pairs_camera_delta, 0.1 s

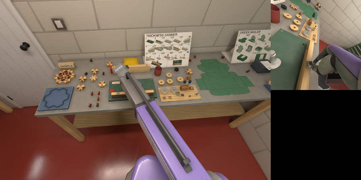R 8 10 916, -6 58 81, 96 25 -10, 0, tips 15 41 122, 17 58 121, 7 33 72, -8 28 65, -17 31 56. Base. Camera 829, 0 -60 -80

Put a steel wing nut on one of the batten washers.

position x=+0 y=+0 z=-1 rotation rx=+0.1 ry=+0.0 rz=+0.0 thumb thumb_x=+0 thumb_y=-5 thumb_z=+0 index index_x=-1 index_y=+4 index_z=+1 middle middle_x=+0 middle_y=+0 middle_z=+1 ring ring_x=+0 ring_y=+0 ring_z=+1 little little_x=+0 little_y=+0 little_z=+1 | base forward=+0 left=+0 turn_left=+0.0
